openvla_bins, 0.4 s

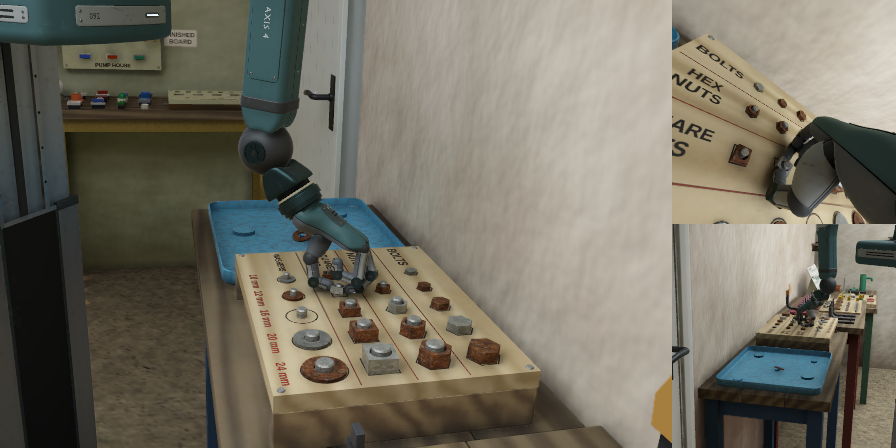R 5 103 981, -6 97 23, 98 10 -19, 8, tips 18 30 106, 18 61 108, 6 44 67. Base. Camera 486, 5 -95 -32

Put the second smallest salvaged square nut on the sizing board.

128 128 126 94 82 116 15 128 128 128 128 128 128 128 128 128 128 128 128
